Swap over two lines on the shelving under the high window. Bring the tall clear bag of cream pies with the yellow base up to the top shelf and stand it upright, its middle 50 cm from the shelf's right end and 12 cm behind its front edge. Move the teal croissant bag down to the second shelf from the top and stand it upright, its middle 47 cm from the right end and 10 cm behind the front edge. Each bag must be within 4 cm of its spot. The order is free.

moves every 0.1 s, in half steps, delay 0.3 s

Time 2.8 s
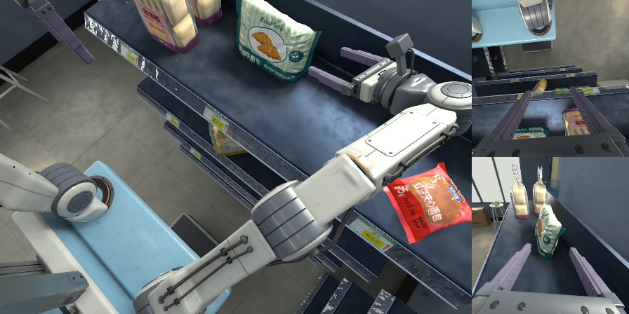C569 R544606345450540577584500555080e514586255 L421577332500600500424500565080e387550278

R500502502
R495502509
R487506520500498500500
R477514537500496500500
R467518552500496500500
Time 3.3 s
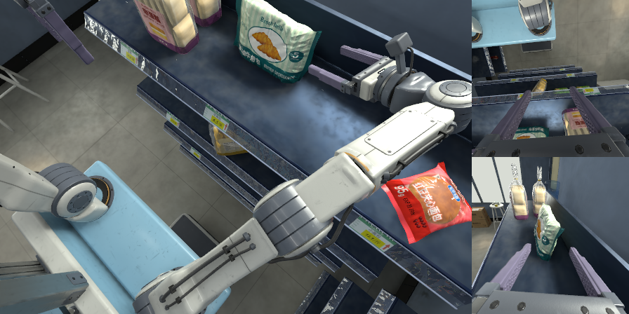C569 R544606346450539577584500555080e515588257 L421577332500600500424500565080e387550278

R462518557
R460516557502498500500
R465516552
R467514548
R467512546
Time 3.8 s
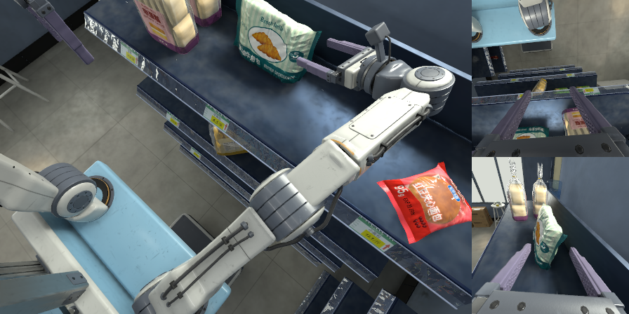C569 R538610356448539576583500556080e514591262 L421577332500600500424500565080e387550278

R468512544
R468512544
R470512544
R470510542
R472512539
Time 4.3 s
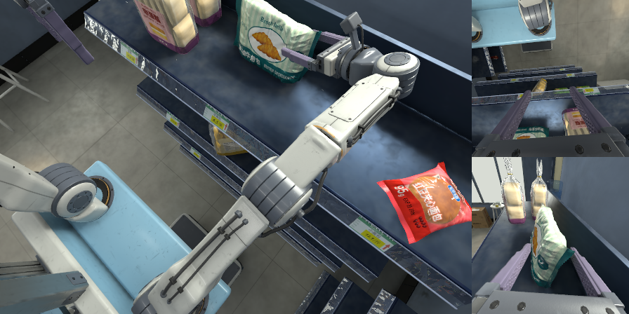C569 R531613366448538576582500557080e511593268 L421577332500600500424500565080e387550278

R478508531
R485506522
R492502511
hold
hold
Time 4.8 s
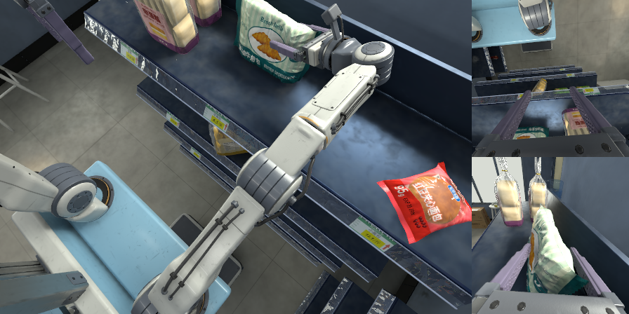C569 R525615375448538576582500557080e508597273 L421577332500600500424500565080e387550278

hold
R500500500
hold
hold
hold
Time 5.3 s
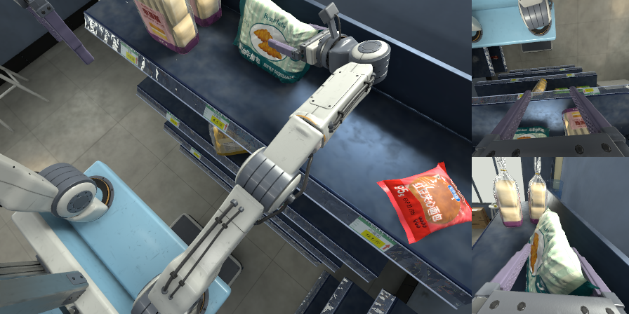C569 R524615376448538576582500557080e508598274 L421577332500600500424500565080e387550278

hold
R500500500500500500492
hold
R500500500500500500492
hold
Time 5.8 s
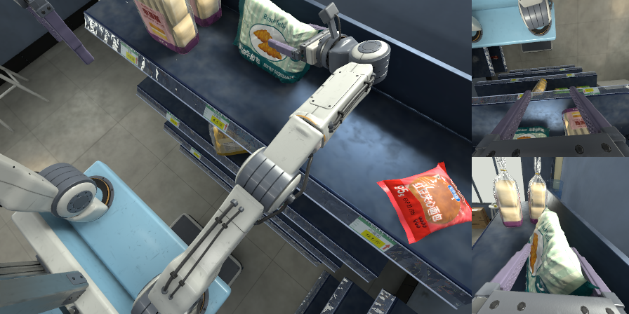C569 R524615376448538576582500557079e508598274 L421577332500600500424500565080e387550278

R500500500500500500492
hold
R500500500500500500492
hold
R500498500500500500492
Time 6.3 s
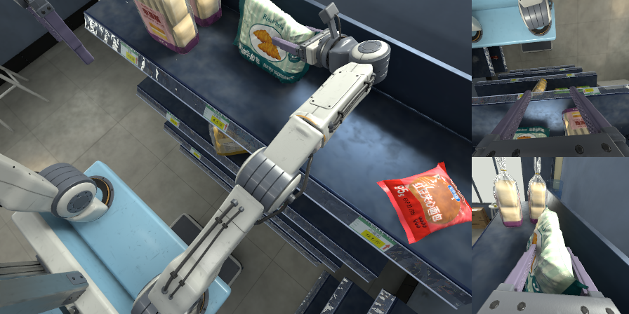C569 R524615376448538576582500557056e508598274 L421577332500600500424500565080e387550278

hold
R500500500500500500492
hold
R500500500500500500492
hold
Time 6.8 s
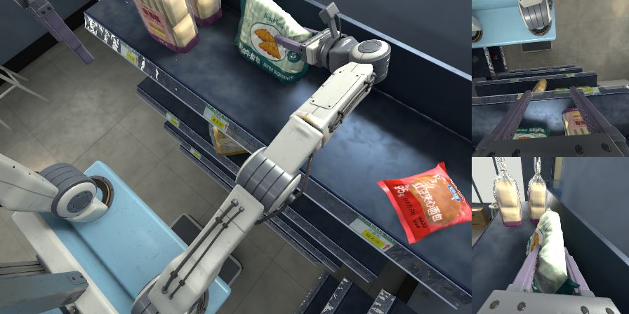C569 R524615376448538576582500557033e508598274 L421577332500600500424500565080e387550278

R500498500500500500492
hold
R500500500500500500492
hold
R500500500500500500494
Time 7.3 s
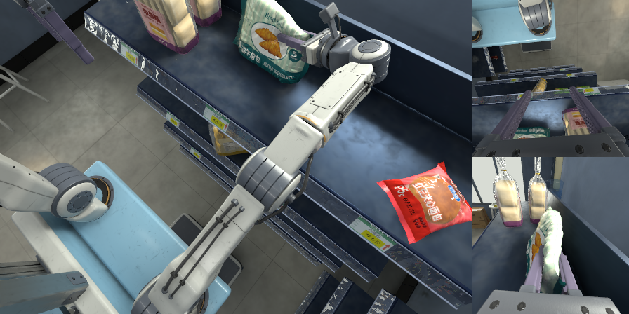C569 R524615376448538576582500557020e508599274 L421577332500600500424500565080e387550278

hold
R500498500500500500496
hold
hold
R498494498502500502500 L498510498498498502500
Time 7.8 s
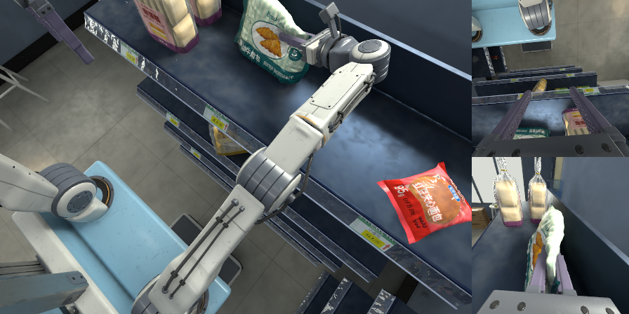C569 R524616376447538576582500557009e508599274 L421577332500600500424500565080e387550278

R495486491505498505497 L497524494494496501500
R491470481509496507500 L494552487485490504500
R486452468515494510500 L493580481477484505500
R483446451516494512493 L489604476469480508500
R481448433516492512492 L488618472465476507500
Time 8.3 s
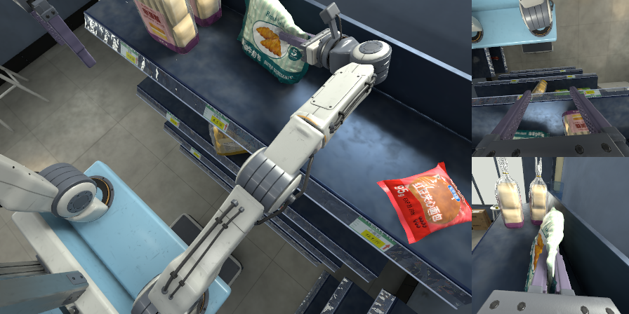C569 R523614375446536576582500558013e508598274 L421580332499600498423501564080e386550278

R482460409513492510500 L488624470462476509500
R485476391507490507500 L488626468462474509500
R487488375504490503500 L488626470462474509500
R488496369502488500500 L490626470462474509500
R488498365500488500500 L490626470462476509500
